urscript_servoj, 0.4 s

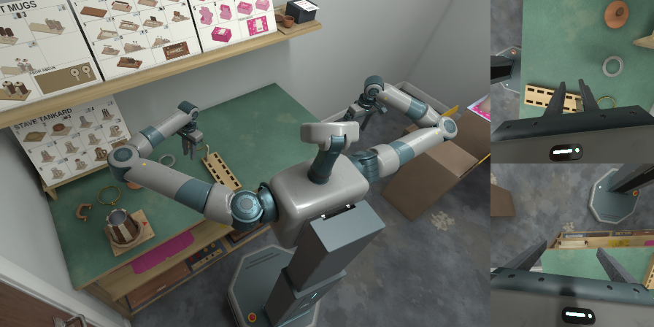R joints 50 89 -24 136 -71 109 -130, 336 -448 296, 0 0 -100, 0 100 0, 128. L joints 98 50 -97 110 93 -92 -1, 564 295 192, -2 8 -100, 87 49 2, 33. Torso joints 754. Base. Camera -314 458 1226, 55 -29 -78, -41 -91 6
servoj([0.8750, 1.5539, -0.4138, 2.3710, -1.2373, 1.8944, -2.2772]) # right
rq_move(0) # right
servoj([1.7069, 0.8763, -1.6964, 1.9205, 1.6209, -1.6004, -0.0151]) # left
rq_move(189) # left
set_torso([0.754])
set_base([0.000, 0.000, 0.0000])

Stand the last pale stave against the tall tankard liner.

servoj([0.8762, 1.5564, -0.4128, 2.3720, -1.2341, 1.8927, -2.2769]) # right
servoj([1.6668, 0.5885, -1.6946, 1.6658, 1.6101, -1.5878, -0.3209]) # left
set_base([0.000, 0.000, 0.0002])
